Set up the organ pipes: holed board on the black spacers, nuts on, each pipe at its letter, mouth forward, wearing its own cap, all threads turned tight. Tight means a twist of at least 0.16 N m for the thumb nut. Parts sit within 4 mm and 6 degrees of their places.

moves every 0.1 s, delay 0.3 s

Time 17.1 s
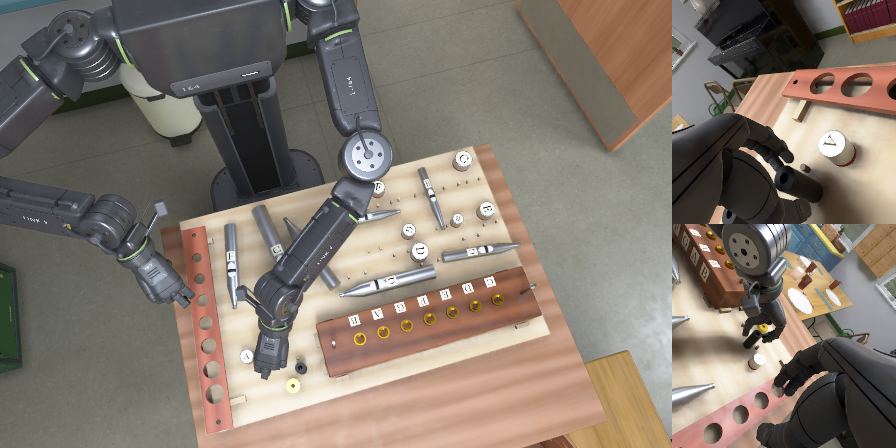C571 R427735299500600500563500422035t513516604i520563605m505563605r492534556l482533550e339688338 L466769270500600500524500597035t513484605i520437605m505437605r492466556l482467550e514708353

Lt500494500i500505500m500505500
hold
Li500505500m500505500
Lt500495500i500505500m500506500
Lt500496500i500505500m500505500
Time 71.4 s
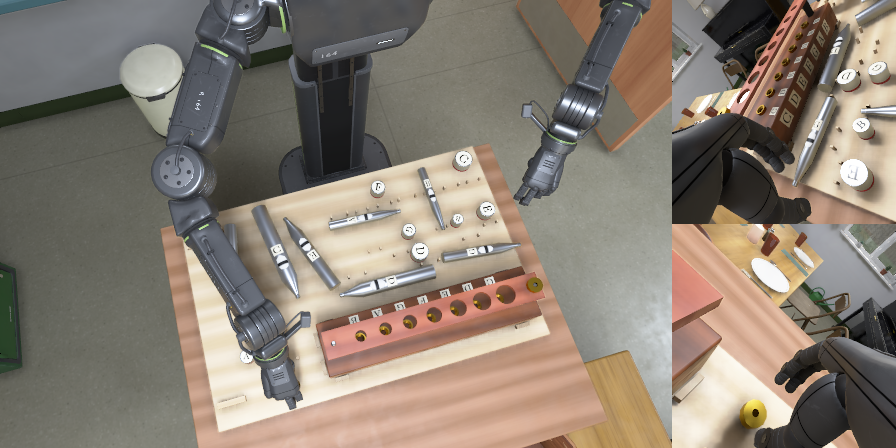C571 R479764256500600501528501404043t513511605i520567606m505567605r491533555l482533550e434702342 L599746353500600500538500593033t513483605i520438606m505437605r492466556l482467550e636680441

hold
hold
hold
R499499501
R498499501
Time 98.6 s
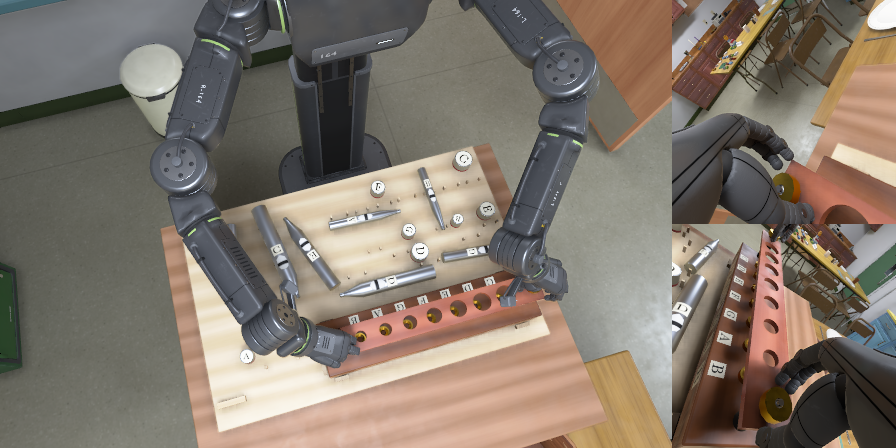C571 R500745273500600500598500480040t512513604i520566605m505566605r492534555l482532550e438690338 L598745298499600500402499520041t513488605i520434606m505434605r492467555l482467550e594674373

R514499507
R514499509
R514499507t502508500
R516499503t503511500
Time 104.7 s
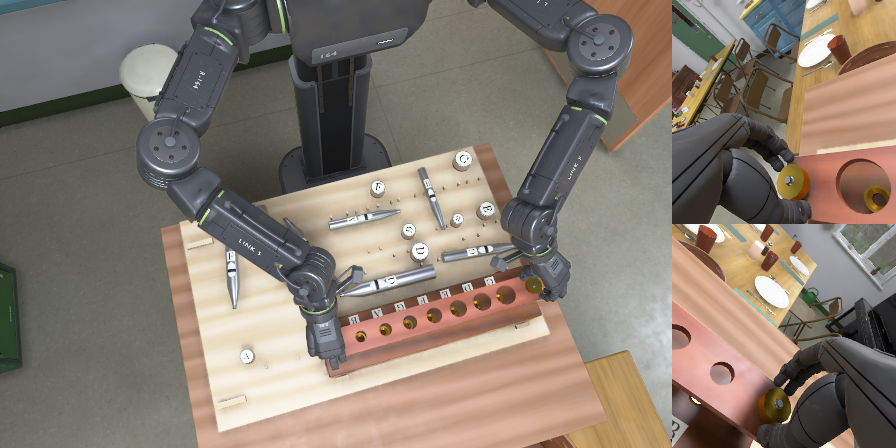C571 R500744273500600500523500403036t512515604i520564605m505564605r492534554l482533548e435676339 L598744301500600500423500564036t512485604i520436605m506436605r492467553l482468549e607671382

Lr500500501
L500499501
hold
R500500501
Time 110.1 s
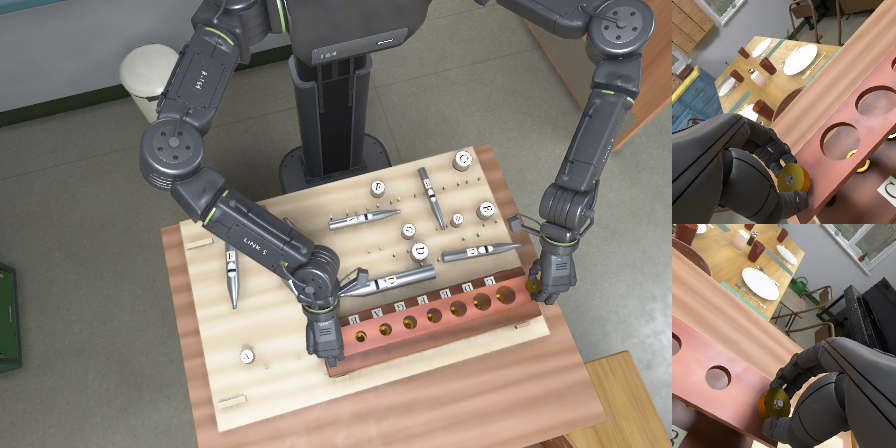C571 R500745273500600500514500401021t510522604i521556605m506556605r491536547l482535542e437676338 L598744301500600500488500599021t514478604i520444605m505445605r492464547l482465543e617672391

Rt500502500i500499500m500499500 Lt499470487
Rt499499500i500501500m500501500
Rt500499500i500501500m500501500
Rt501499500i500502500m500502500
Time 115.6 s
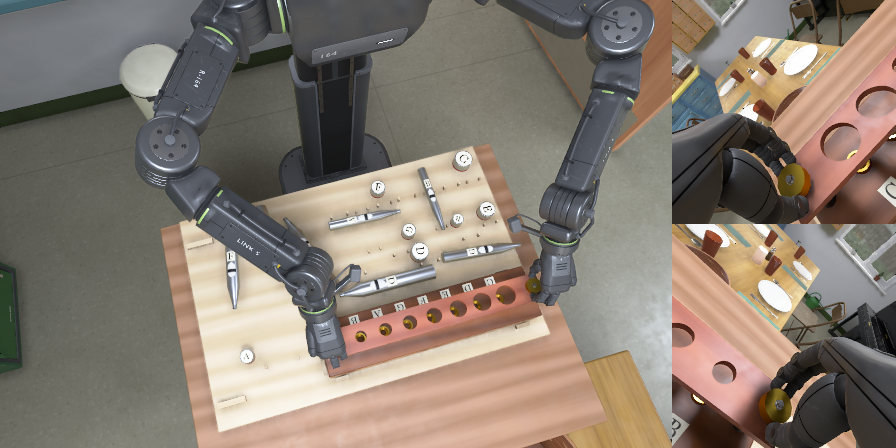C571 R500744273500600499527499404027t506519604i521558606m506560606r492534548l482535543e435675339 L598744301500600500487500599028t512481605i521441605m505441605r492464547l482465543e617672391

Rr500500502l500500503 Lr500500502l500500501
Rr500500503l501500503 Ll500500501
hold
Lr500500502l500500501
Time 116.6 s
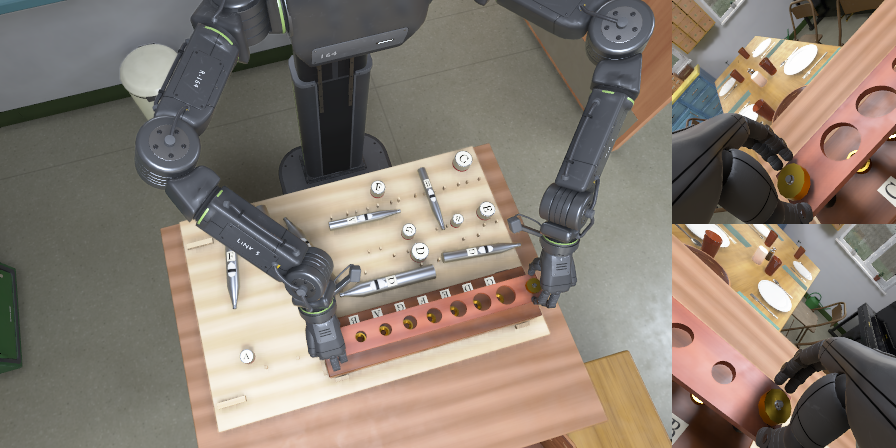C571 R500744273500600499527499404041t512513604i520566606m506566605r492534555l482533550e435675339 L598744301500600500487500599040t513487604i520434605m505434605r492466554l482467549e617672391

R499498501
Ll500501501
L499499502
hold
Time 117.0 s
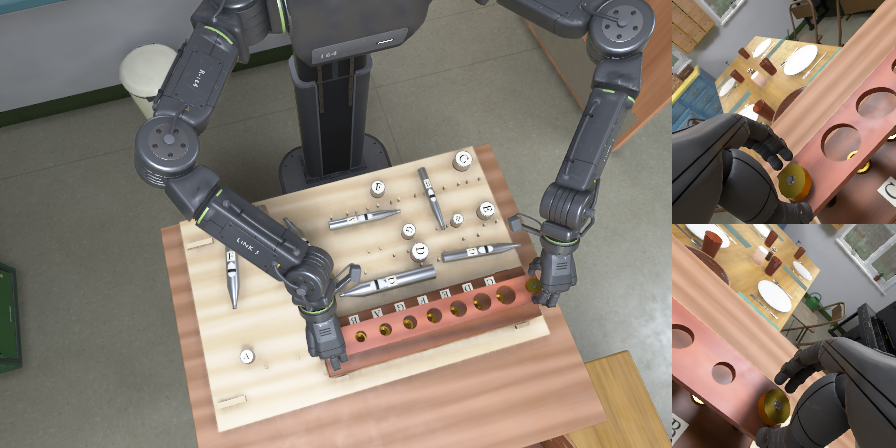C571 R500744273500600499527499404041t512513604i520566606m506566605r492534555l482533550e435675339 L598744301500600500487500599040t513487604i520434605m505434605r492466555l482467550e617671391

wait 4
R500500502 L499499501
hold
hold
hold
R499490501 L499490502
R501481503 L499480502500501499500
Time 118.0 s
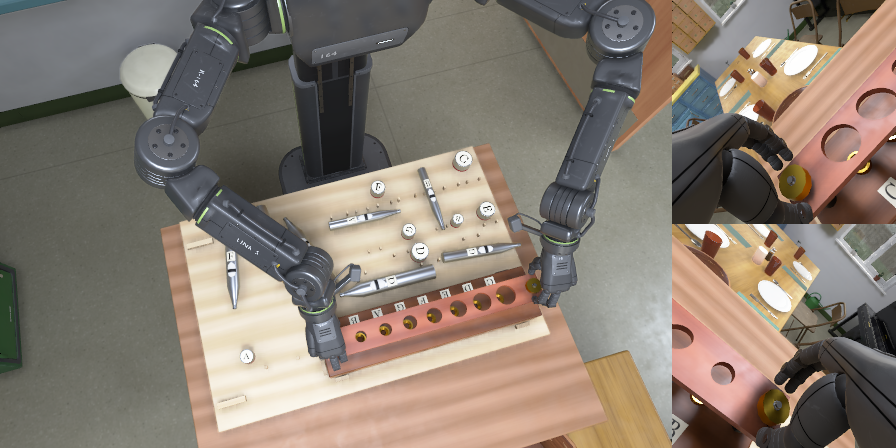C571 R500744273500600499527499404041t512513604i520566606m506566605r492534555l482533550e435675339 L598744301500600500487500599040t513487604i520434605m505434605r492466555l482468550e617671391

R507475514500501500500e501485501 L500476504497504497500
R516477527 L501478507493508494500
R526486541 L502483511489511491500
R535496549500501501500 L504488514487514488500e516504521
R542504553500502501500 L506491516486515487500e518509524
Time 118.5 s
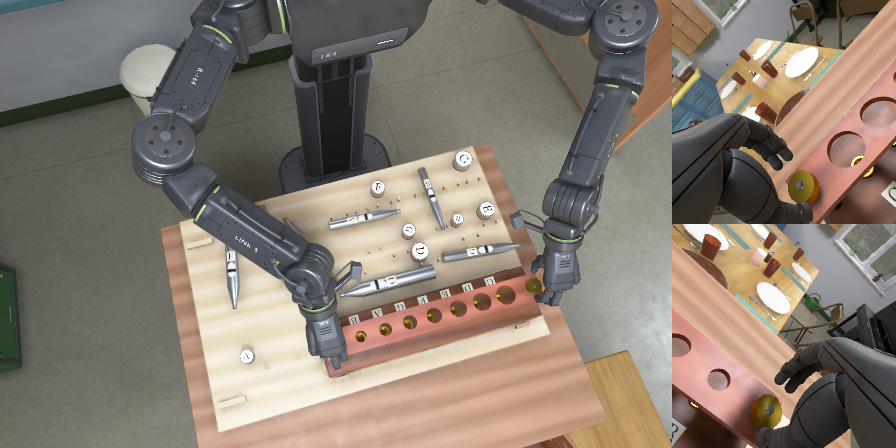C571 R501739274500600499526499404041t512513604i520566606m506566605r492534555l482533550e434673339 L598739301501600499489501599040t513487604i520434605m505434605r492466555l482468550e618669393

R545509553 L507493517486516487500
R547512551501502500500e538503491 L507495518487516486500
R548514548e544506491 L507496518487516486500
R550516545500502499500e548506493 L507497519487516486500
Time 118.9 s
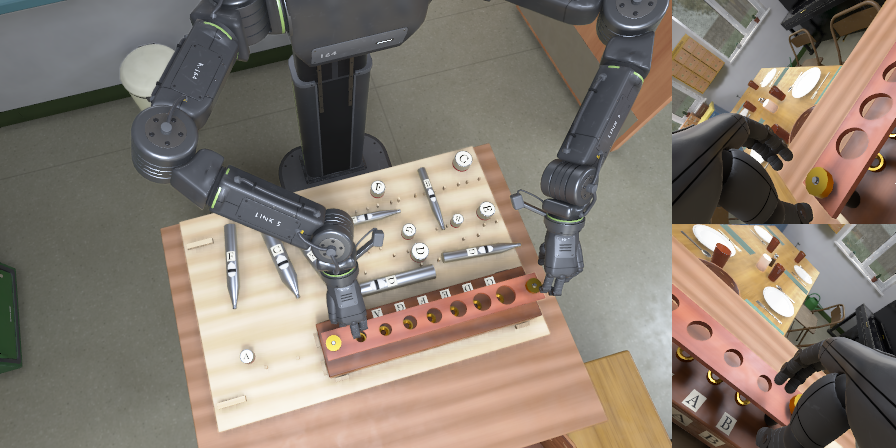C571 R511737289500600499525499403041t512513604i520566606m506566605r492534555l482533550e437669339 L600734304512598484504515599041t513487604i520434605m505434605r492466555l482468550e623669400

R552517543 L507498519488516486500
R554519540500502499500 L507499519488517486500
R556519537 L507499519489517486500
R557521534500501500500e561521505 L508499519489517485500
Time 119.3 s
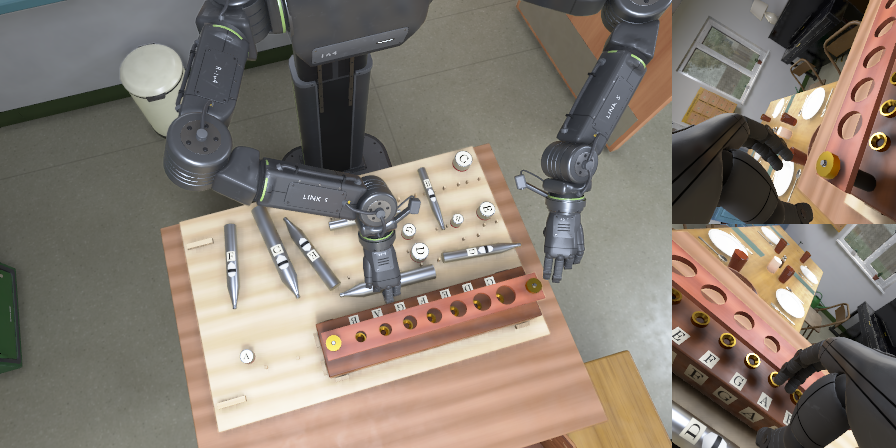C571 R527741305499600500523500403041t512513604i520566606m506566605r492534555l482533550e450670336 L603732309523591466526528593041t513487604i520434605m505434605r492466555l482468550e629673410

R558522531500501500500e563521510 L508499519490517485500
R559524526500502500500 L508500519491517485500
R560526522e557539520 L508501519491517485500
R559528517e552550525 L508500519491517484500
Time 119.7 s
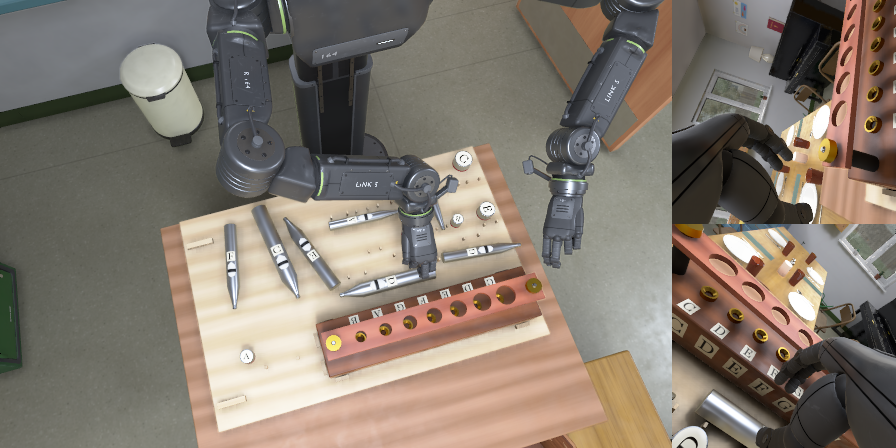C571 R546748318499600500521500402041t512513604i520566606m506566605r492534555l482533550e470676336 L606732315530581449548533581041t513487604i520434605m505434605r492466555l482468550e633677420

R555529512499501499500e548558531 L508501519492517484500
R543528507e538550531 L508500519493518483500
R528525503499501499500e526538526 L508501519493518483500
R513517501e515525517 L509501519494517483500
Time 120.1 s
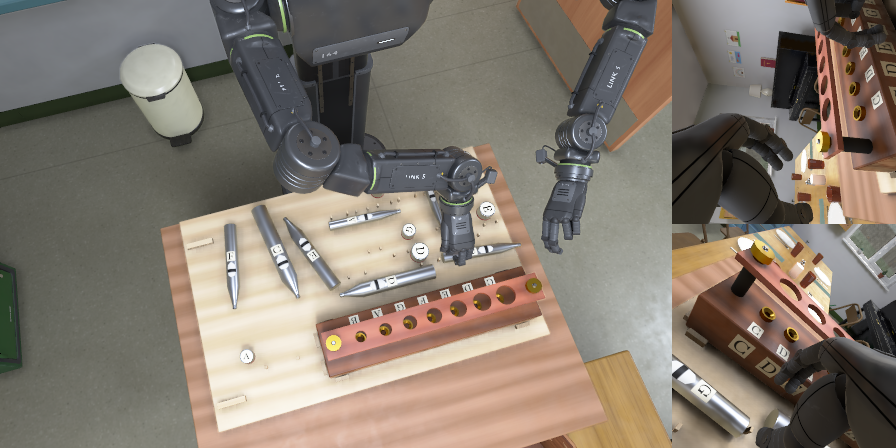C571 R567757326499600500519500402041t512513604i520566606m506566605r492534555l482533550e490688342 L609732321532569435569530566041t513487604i520434605m505434605r492466555l482468550e635681429

Re506513508 L509501519494517483500
L509501519495517483500
L509501518496517482500
L509501518496516482500
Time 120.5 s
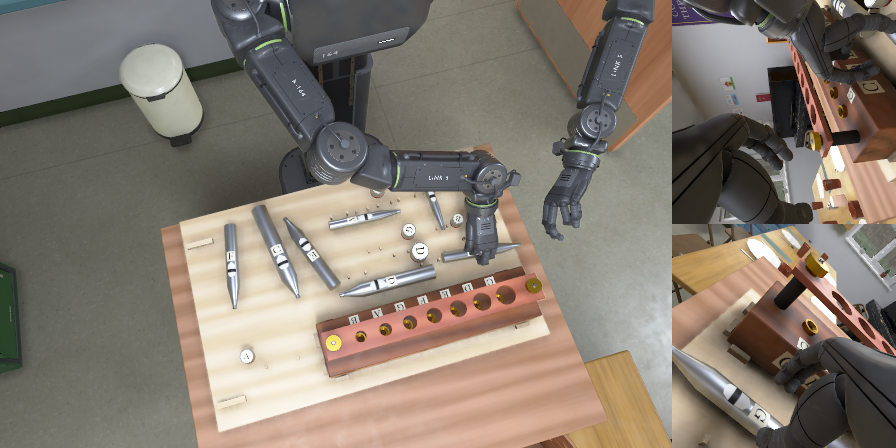C571 R579765328499600500518500402041t512513604i520566606m506566605r492534555l482533550e500701351 L612732326530557423586519548041t513487604i520434605m505434605r492466555l482468550e636683438

L510501518497516481500
L509502518498516481500
L509502518498516481500
L509502518498515481500
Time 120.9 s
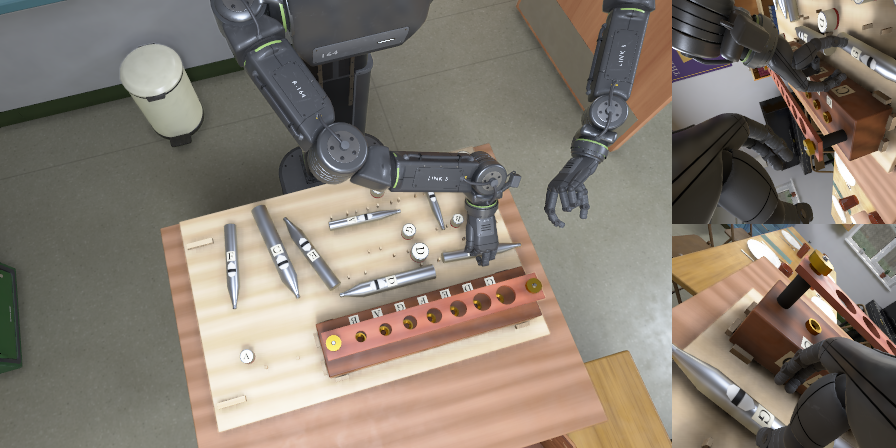C571 R579766328500600499518500402041t512513604i520566606m506566605r492534555l482533550e500703352 L616732332525547415596502529041t513487604i520434605m505434605r492466555l482468550e636683444

L509502518499515480500
L509502518500514480500
R499499501 L509502517500514479500
L509502517501514479500
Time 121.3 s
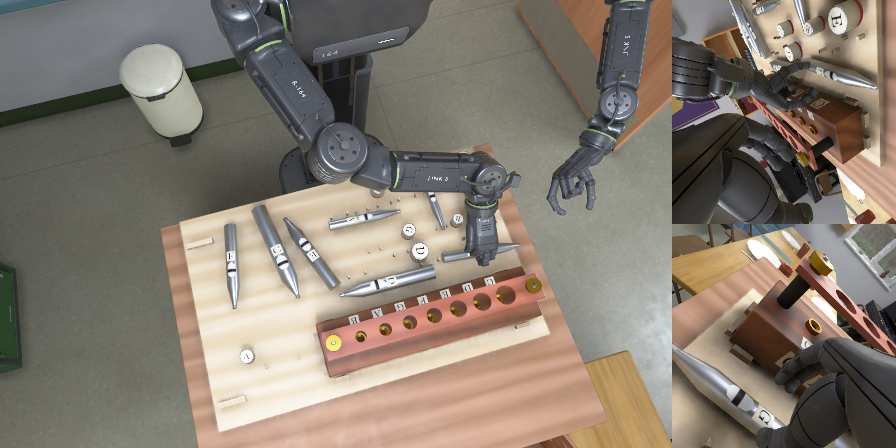C571 R579766328500600499518499402041t512513604i520566606m506566605r492534555l482533550e500703352 L618733337519541411598484513041t513487604i520434605m505434605r492466555l482468550e636683448

L508502517501513479500
L508502517501513479500
L508503516501513479500
L508503516502512478500
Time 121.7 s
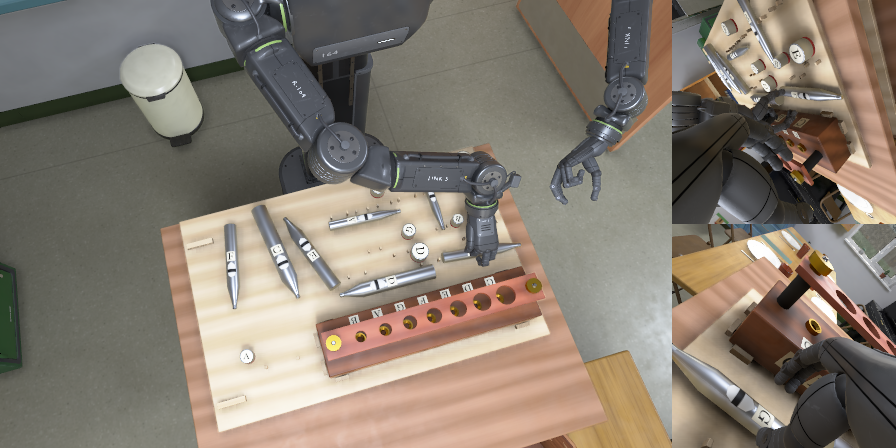C571 R579766328500600499518499402041t512513604i520566606m506566605r492534555l482533550e500703352 L622734344512536407591458495041t513487604i520434605m505434605r492466555l482468550e635683452

L508504516502512478500
L508504515502511478500
L508504515502511478500
L506505515503511478500
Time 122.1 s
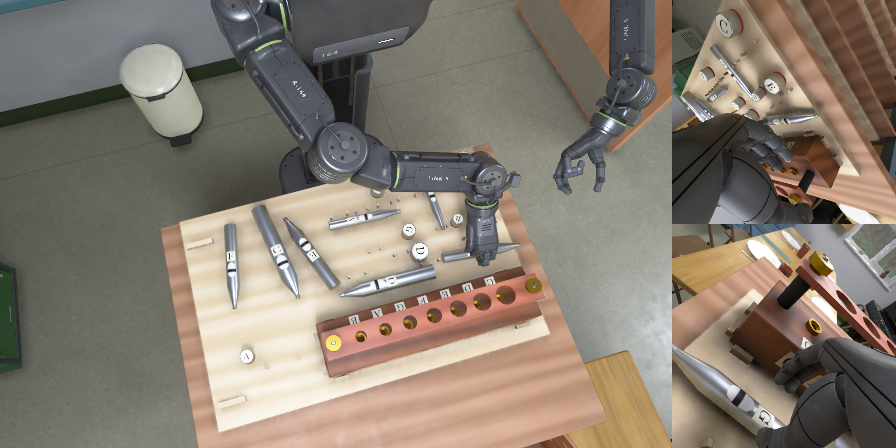C571 R579766328500600499518499402041t512513604i520566606m506566605r492534555l482533550e501703352 L625735349506535407576438482041t513487604i520434605m505434605r492466555l482468550e635683456

L506506514503510478500
L506507513503510478500
L505508511503509478500
L503508508502508482500
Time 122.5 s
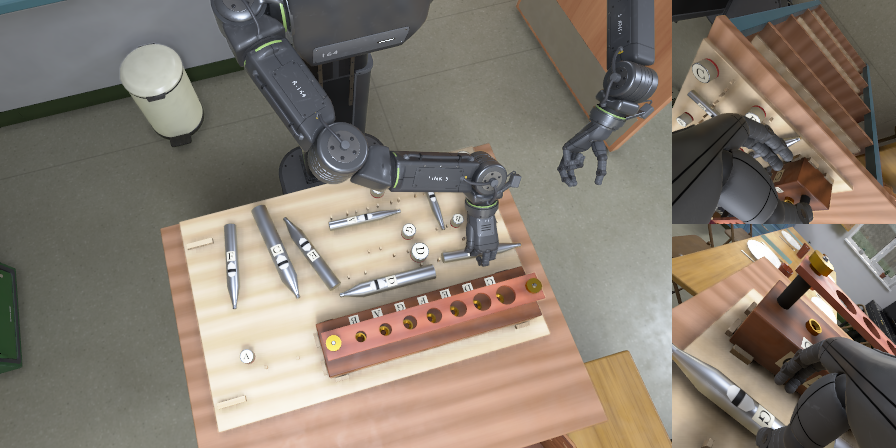C571 R579766328500600499518499402041t512513604i520566606m506566605r492534555l482533550e501703352 L628737354503537407554421471041t513487604i520434605m505434605r492466555l482468550e634683459

L501507505502505486500
L499504503501503492500
hold
hold
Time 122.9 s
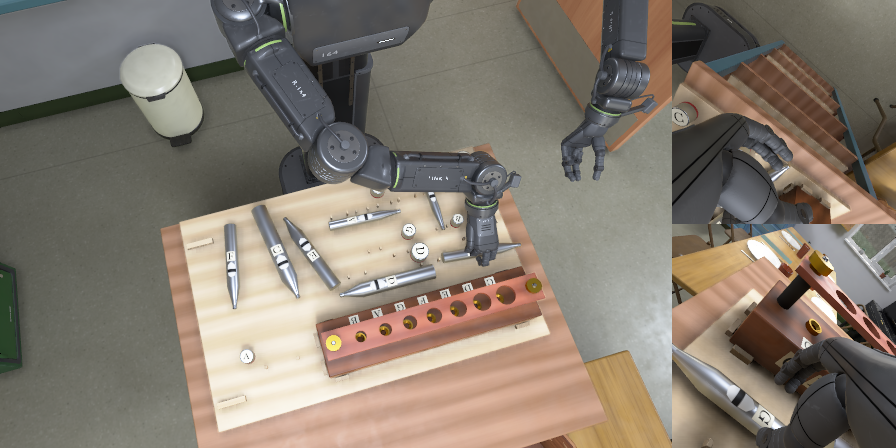C571 R579766328500600499518499402041t512513604i520566606m506566605r492534555l482533550e501703352 L630740358502539408530412463041t513487604i520434605m505434605r492466555l482468550e633683460

hold
L499499501
hold
hold
hold
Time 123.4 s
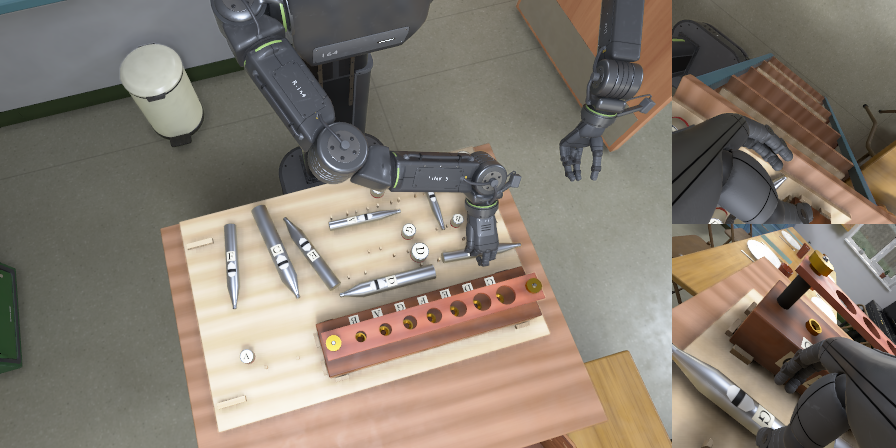C571 R579766328500600499518499402041t512513604i520566606m506566605r492534555l482533550e501703352 L630741358503540408523410462041t513487604i520434605m505434605r492466555l482468550e634683460

R498499500 L498500500
hold
hold
L498499501
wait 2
R499506501501501500500
R499514501501501499500e501517508
R499521501e501524511
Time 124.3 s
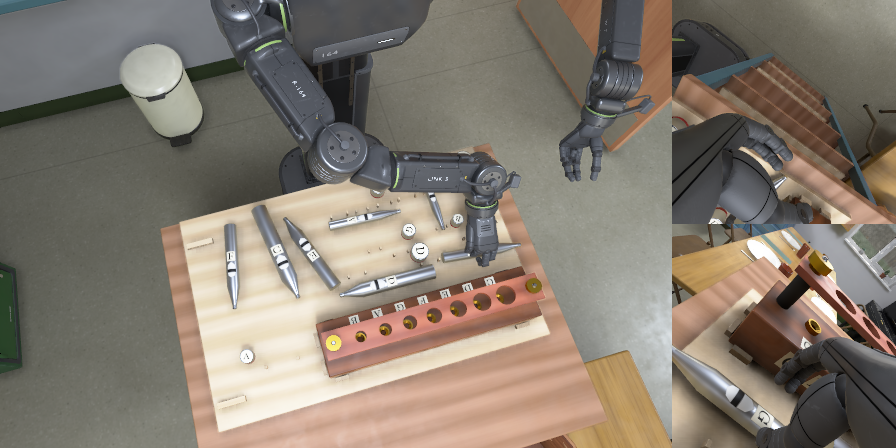C571 R579766327500600499518499402041t512513604i520566606m506566605r492534555l482533550e500703352 L630741358503540408523410462041t513487604i520434605m505434605r492466555l482468550e634683460

R498524500e501526513
R498523500e503520512
R498519501
hold
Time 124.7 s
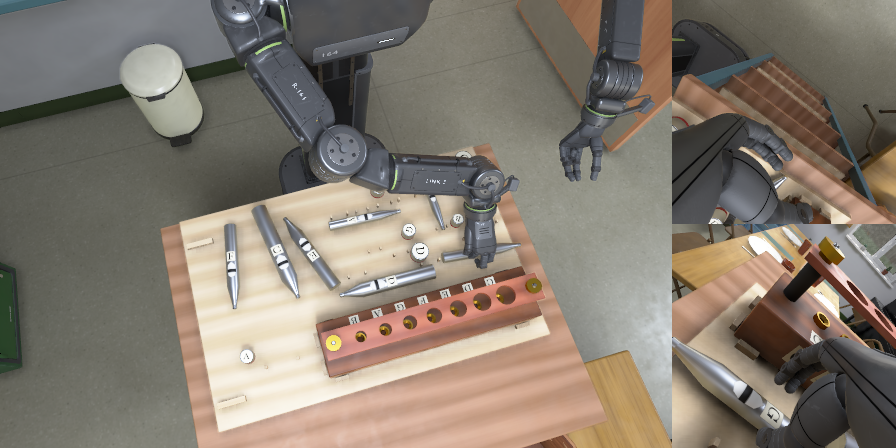C571 R579771327500600501517500401041t512513604i520566606m506566605r492534555l482533550e501707353 L630741358503540408523410462041t513487604i520434605m505434605r492466555l482468550e634683460

hold
hold
R498500501
hold
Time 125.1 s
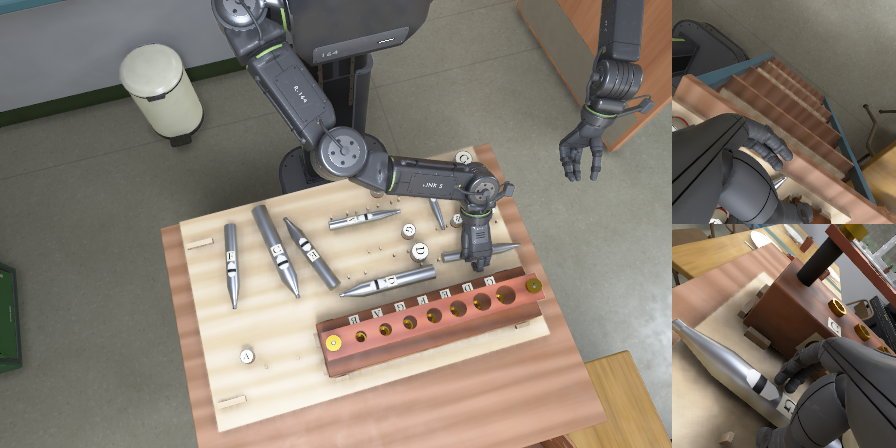C571 R579777327500600500517500401041t512513604i520566606m506566605r492534555l482533550e501712356 L630741358503540408523410462041t513487604i520434605m505434605r492466555l482468550e634683460

hold
R499499501t501505501i500494500m500496501
hold
Ri500494500m500495500
Rt500505500i500494500m500494500
Rt500505500i500494500m500494500
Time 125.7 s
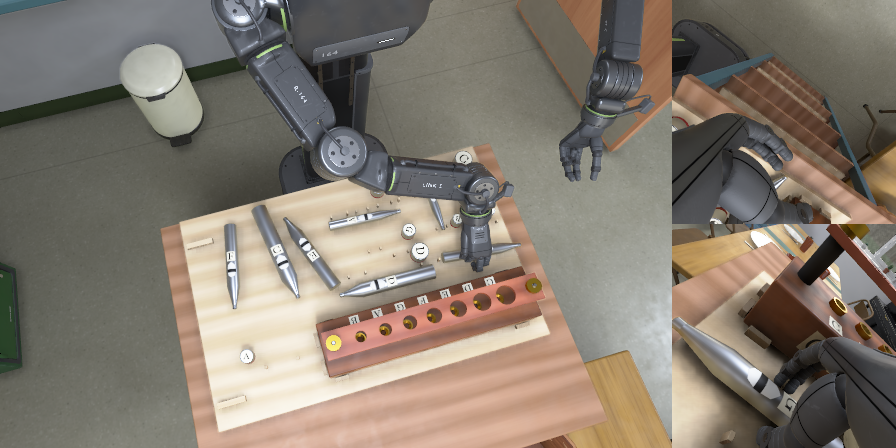C571 R579777327500600500517500401036t512515604i520563606m506564605r492534555l482533550e501712357 L630741358503540408523410462041t513487604i520434605m505434605r492466555l482468550e634683460

Rt500505500i500494500m500495500
Rt500505500i500494500m500494500
Rt500500499i500499500m500494500
Rt500503499i499497499m500499499
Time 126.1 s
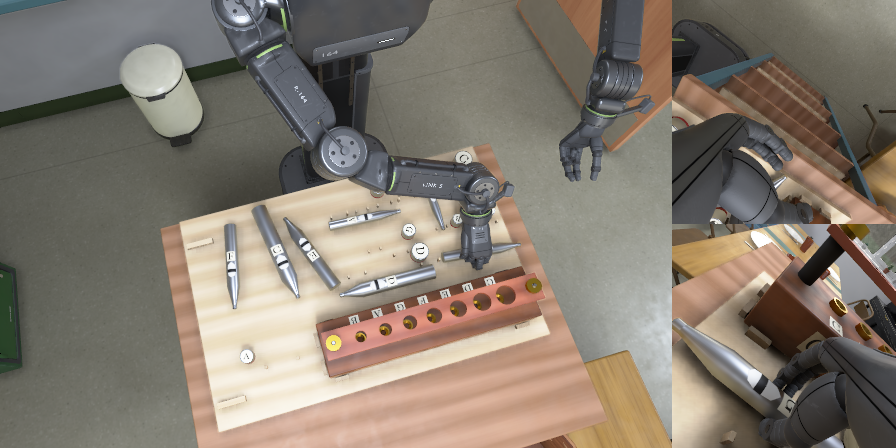C571 R579777327500600500517500401025t513520605i520557606m506558606r492534555l482533550e501712357 L630741358503540408523410462041t513487604i520434605m505434605r492466555l482468550e634683460

Rt501511497i499494498m499497498r500500499l500500499
Rt502519495i499491497m499495497r500500497l500500498
Rt502522494i499490497m499492497
Rt502520494l500500498
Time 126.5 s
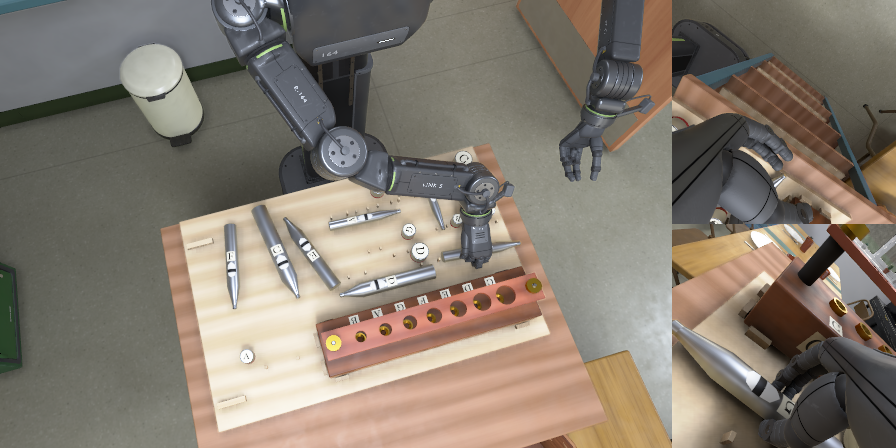C571 R579777327500600500517500401023t512519605i520554606m506555606r492534555l482533550e501712357 L630741358503540408523410462041t513487604i520434605m505434605r492466555l482468550e634683460

Ri498490497m500492497r500500498l501500498
Rr500500498
Rr500500498l500500498
hold
Rr500500498l500500498
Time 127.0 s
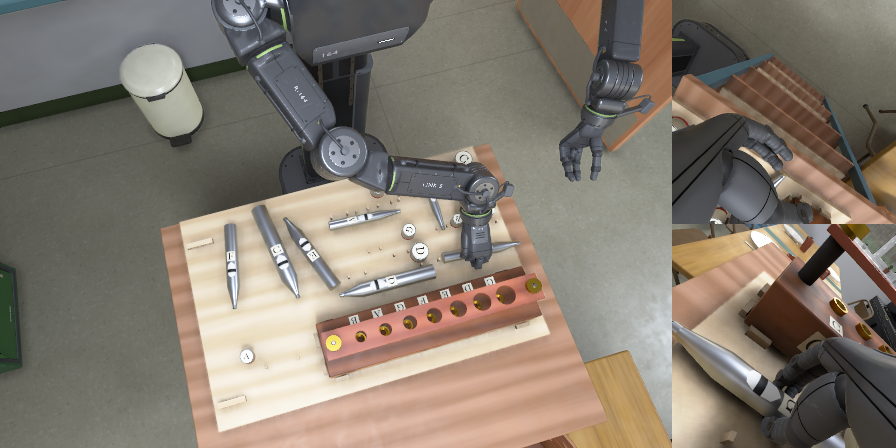C571 R579777327500600500517500401020t512522604i520554606m505555605r492533551l483533547e501712357 L630741358503540408523410462041t513487604i520434605m505434605r492466555l482468550e634683460

hold
L496498499499500501500
Rr499501499l500501499 L491495496497498505500
L483489491494496512500
L475482485491493519500
Rr500501499l500501499 L468474478487490527500
L464466473485486535500
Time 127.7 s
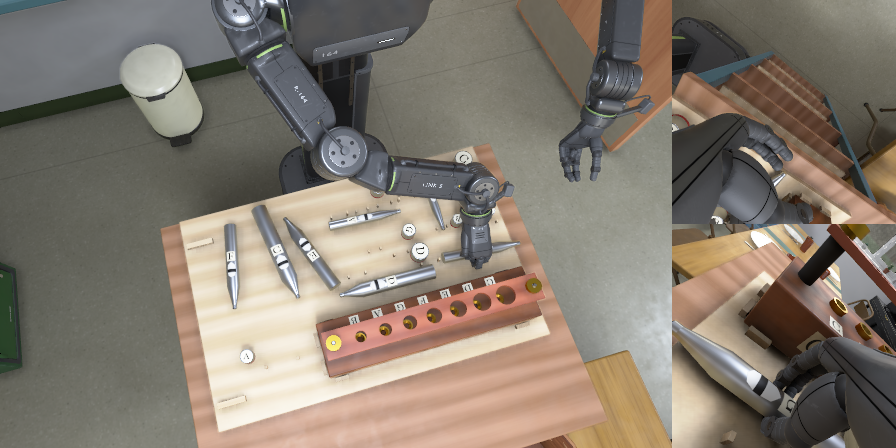C571 R579777327500600500517500401020t512522604i520554606m505555605r492534549l482533544e501712357 L630741358502539408525410463041t513487604i520434605m505434605r492466555l482468550e634683460

L464458470483482542500
L468450469483478549500
L475445469483473554500
L485445470486468559500
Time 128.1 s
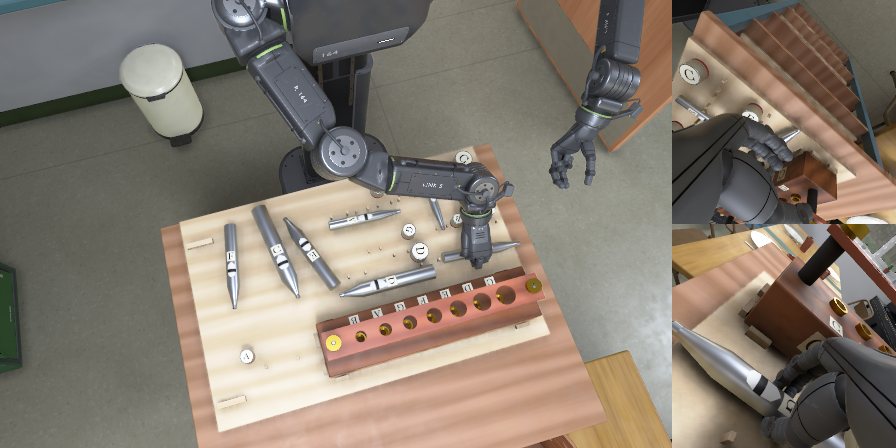C571 R579777327500600500517500401020t512522604i520554606m505555605r492535548l482535543e501712357 L620733351503527404552417478041t513487604i520434605m505434605r492466555l482468550e634683459

Rr500501499 L497450473490464563500
L508459477494461565500
L515472483500458565500
L519488491506457564500
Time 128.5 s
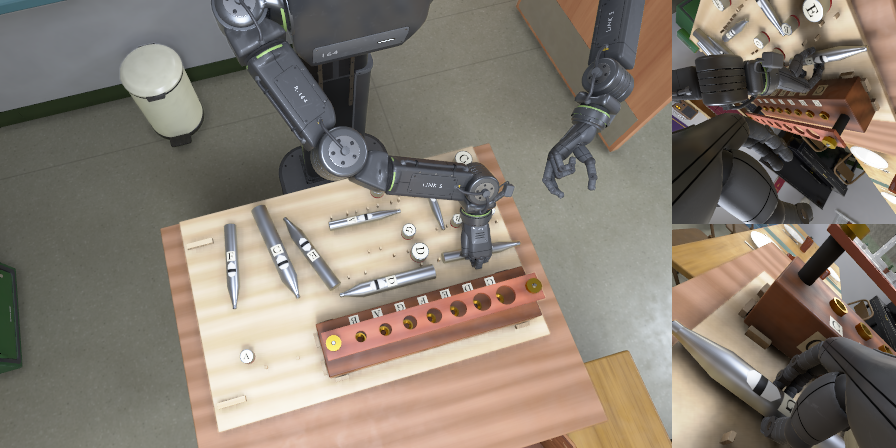C571 R579777327500600500517500401020t512522604i520554606m505555605r492535548l482535543e501712357 L612716340520515403591461513041t513487604i520434605m505434605r492466555l482468550e635682456

L519506500512457562500e501501490
Re501501501 L515523509518458559500e501506491
L508535518522460555500
L498543526527463550500
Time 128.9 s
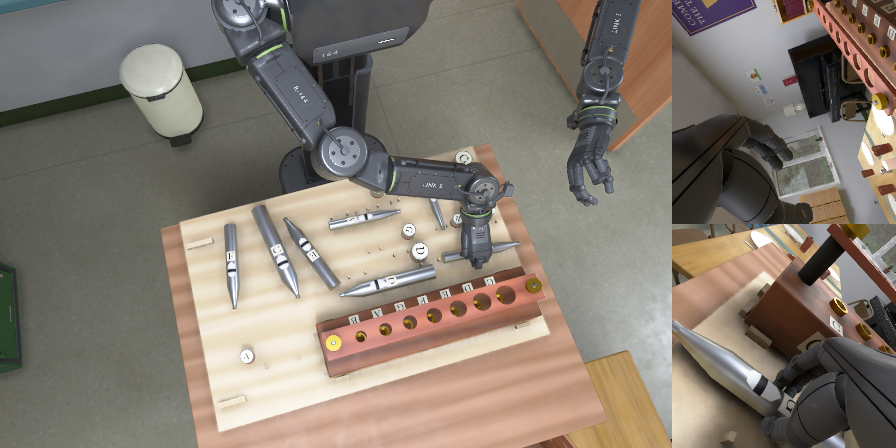C571 R579777327500600500517500401020t512522604i520554606m505555605r492536547l482535543e501712357 L617707333542533416583523551041t513487604i520434605m505434605r492466555l482468550e635682453

L489544532529467544500
L481540535529472537500
Re502500502 L478534536528477531500e500506494
L477527535525482525500
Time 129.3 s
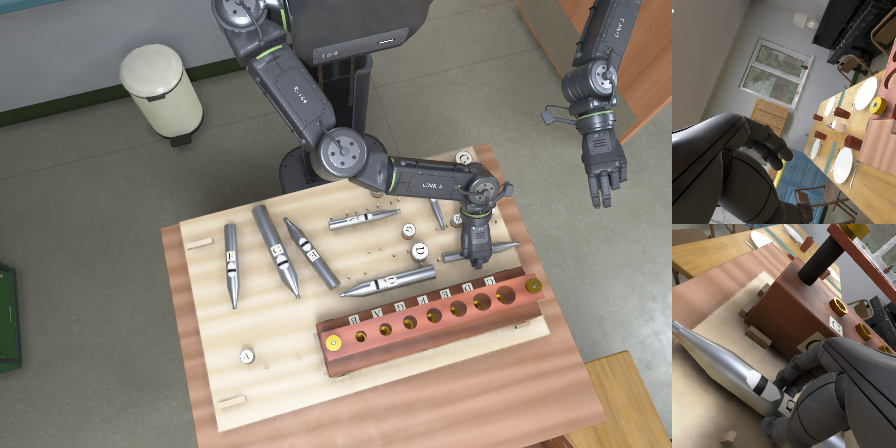C571 R579777327500600500517500401020t512522604i520554606m505555605r492536547l482535543e501713356 L622718338535581452515546588041t513487604i520434605m505434605r492466555l482468550e635684450

L479520530521487519500
L483513523516492513500
L489507514510495508500
L494502507
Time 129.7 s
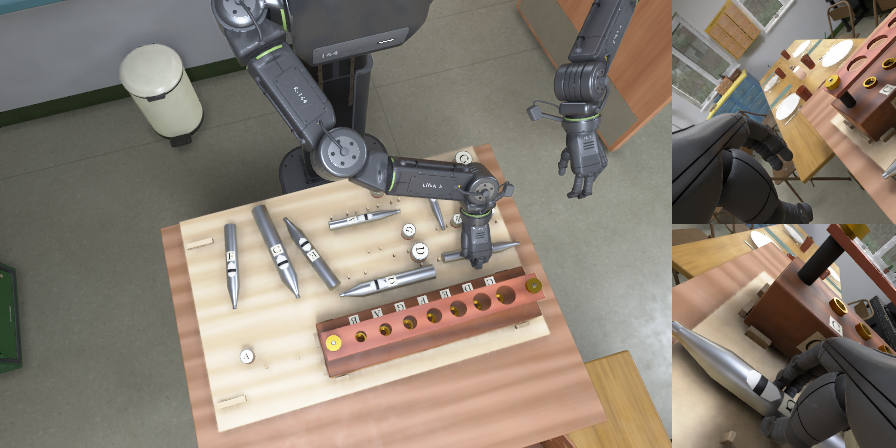C571 R579777327500600500517500401020t512522604i520554606m505555605r492536547l482535543e501713357 L615731351507599488475514596041t513487604i520434605m505434605r492466555l482468550e636685448

L497500503
L498499502501500500500
hold
hold
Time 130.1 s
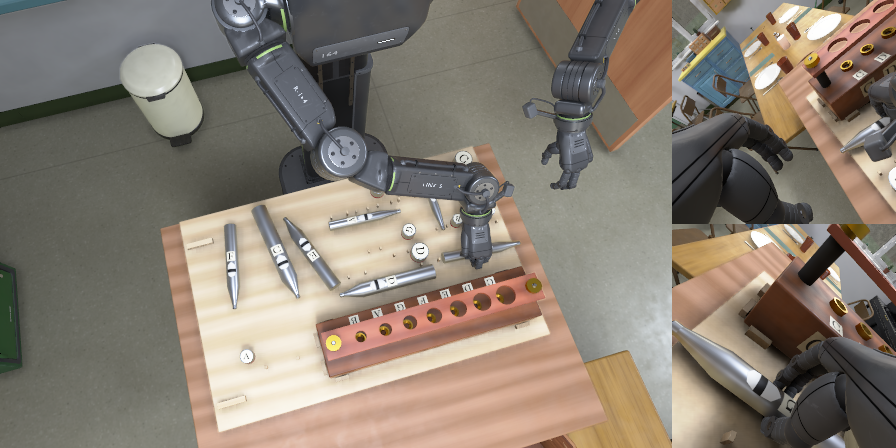C571 R579777327500600500517500401020t512522604i520554606m505555605r492536547l482535543e501713357 L610734357495600502467497594041t513487604i520434605m505434605r492466555l482468550e636685448

R498490501 L497500502498503499500t500499500m501501500
R498481501 L494500503495506497500t500497500i500501500
R499474501498498501500 L490500504491510495500t501487499i500506500m500506499r500500499l501499498
R498471501496496503500 L486498505488513494500t500499500i500501500m500501500r500500501l501500500
R497469500492492505500 L484496507486516494500t501489498i500506499m500507498r500500499l500500499
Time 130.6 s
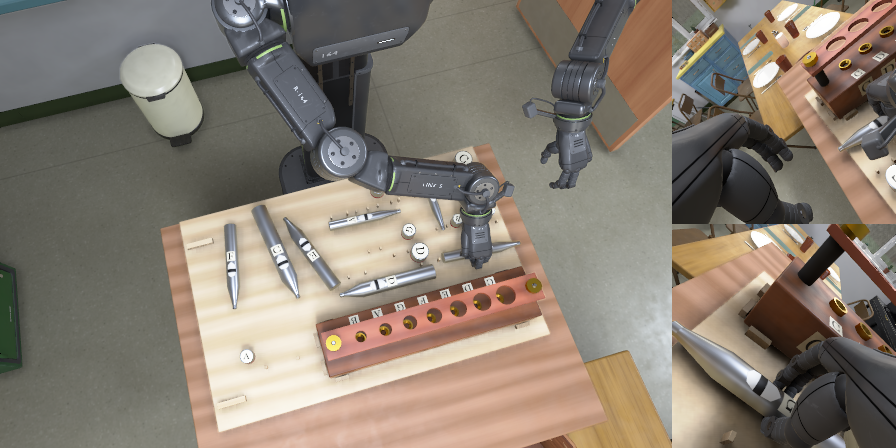C571 R579777327500600500517500401020t512522604i520554606m505555605r492536547l482535543e501712356 L610734357495600502468496595040t513487604i520434605m505434605r492466555l482468550e636685448

R495467499488489508500e498479490 L483495507486517494500t499504500i500500501m500499500r500500501l500500501
R492467497485487510500e498473488 L484494507485518493500i500500501
R490468495483486510500e499466487 L485493507485518493500t499506501m500497501
R487470493483485511500e498463487 L485492507485518493500
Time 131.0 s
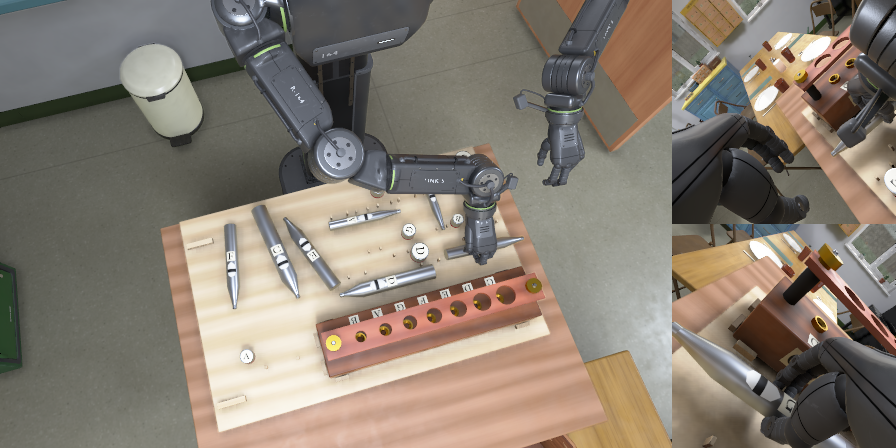C571 R579768327498600496521497402020t512522604i520554606m505555605r492536547l482535543e499709353 L607734358501600490481510598030t513481604i520438605m505438605r492466555l482467550e635683453

R485471491483485511500e496462488 L485492507486518493500
R484472491483485511500e493464489 L485491507486518493500
R482473490484486511500e492468490 L486491507486519493500
R481474489484486511500e489470491 L486492507486519493500
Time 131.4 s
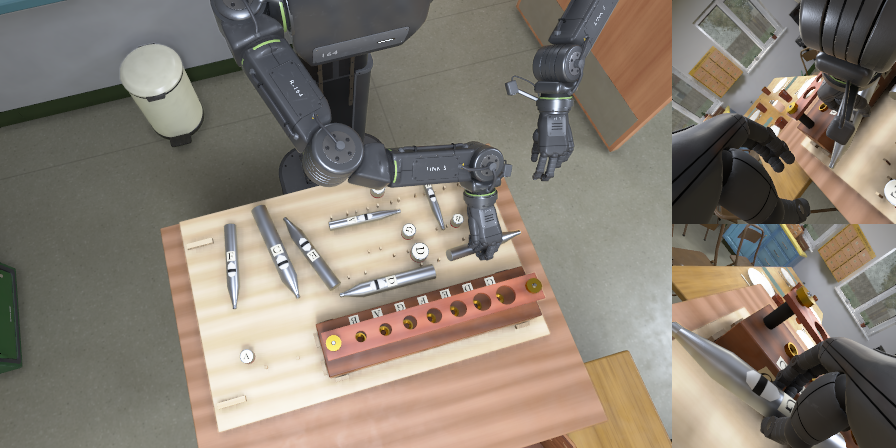C571 R576757325489596476538482409020t512522604i520554606m505555605r492536547l482535543e498698349 L602732360506596473503527596034t512484604i520438606m505437605r492466556l482467550e634680460

R481474488484486511500e486474491 L486492506486519493500
R480475487483485511500e483478491 L486492506486519493500e497498512
R480477487483485511500 L487492506486519493500
R479478486483485510500e478486490 L487493506487519493500e497502507
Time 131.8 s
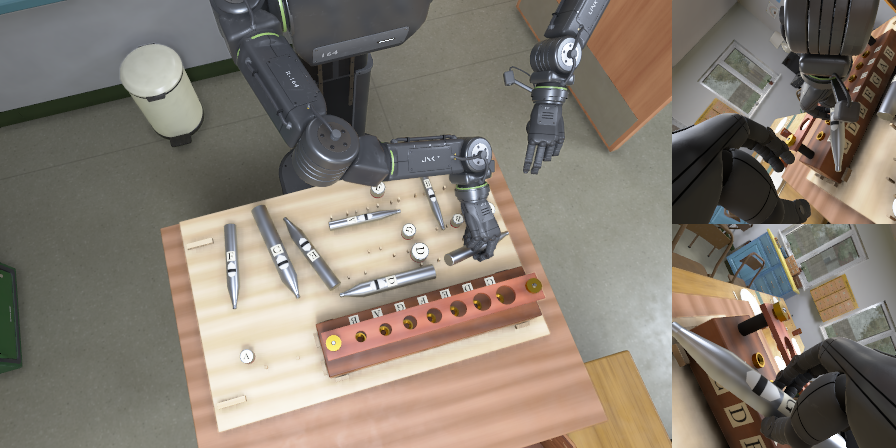C571 R571748321483588455555471422020t512522604i520554606m505555605r492536547l482535543e495687345 L598729361506590456526541587034t512484604i520438606m505437605r492466556l482467550e632677465

R479479486483486510500e475490489 L486494506487519492500e497514511
R478479486483486511500e474489491 L486495507488519492500e495523511
R478480485483486511500e475484493 L485495506488519492500e494528512
R477480485483485511500e473483493 L485495506488520492500
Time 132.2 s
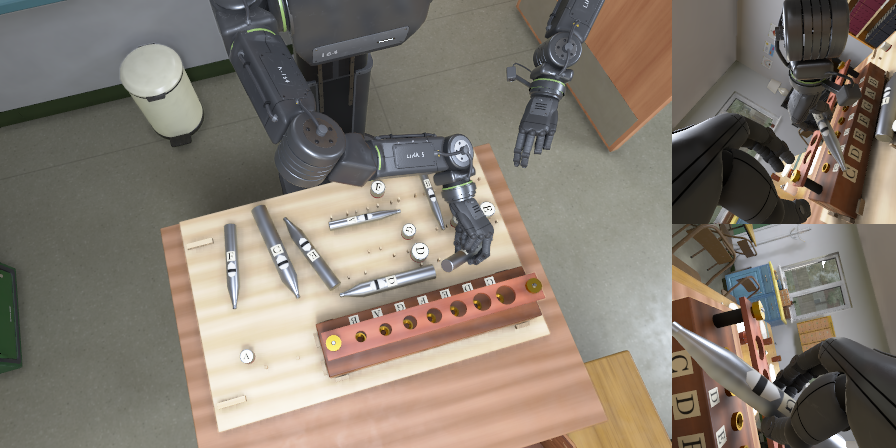C571 R565739315483575436572465440020t512522604i520554606m505555605r492536547l482535543e489679342 L593726362502581441547552571034t512484604i520438606m505437605r492466556l482467550e631677469

R477481484484485511500e467491492 L485495505487520492500
R476482483484485510500e463499492 L486496505488520492500
R476482482483486510500e461500493 L485497505488520492500
R476483482483486510500e462498495 L485499505489520492500
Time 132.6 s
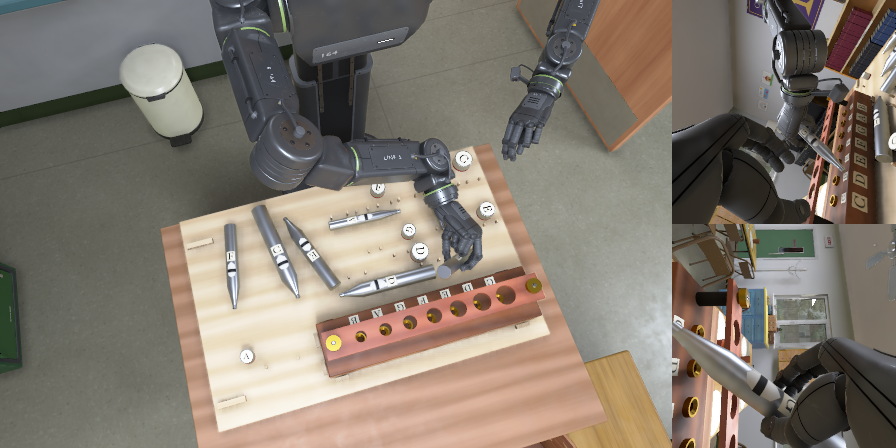C571 R558732309487558420585465461020t512522604i520554606m505555605r492536547l482535543e480675339 L589724364495572431566554551034t512484604i520438606m505437605r492466556l482467550e629685473

R476484482483485511500e461497497 L485500505489520492500e506498488
R476484481483485511500e460498499 L486502505489520492500e508492484
R476485480483485511500e458502500 L487503505489520492500e509490479
R476486478483485510500e458504502 L487504504489520492500e509489477
